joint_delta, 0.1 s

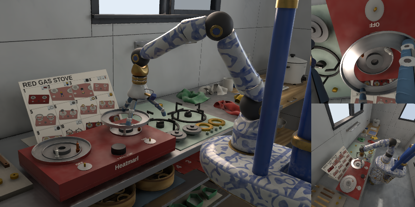R joints -66 27 -43 102 22 58 -41, 442 244 125, 2 2 -100, 58 82 3, 142, tips 0 -109 127, 87 49 138, -87 49 138. Torso joints 464. Base. Camera -425 1045 576, 66 -69 -31, -71 -70 4

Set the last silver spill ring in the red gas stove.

R502499501502502497498500t500501500i521506474m479505474 B500500500
